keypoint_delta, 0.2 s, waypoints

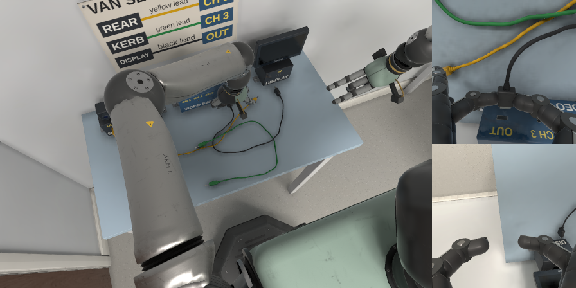R 432 688 495, -14 96 22, -94 -6 -34, 34, tips 0 -27 129, 23 101 131, 0 24 131, -23 101 130. L 27 782 504, -5 97 25, -94 3 -33, 15, tips 0 20 128, 23 -83 144, 0 -13 131, -23 -77 146. Base. Camera 824, -2 91 41, 100 3 0

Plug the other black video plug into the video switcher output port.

R500500500496500498504500501t500500500i500502498m500500500r500502499 L498499513512499505484501495t500492496i500496497m500513493r500501500 B500500500
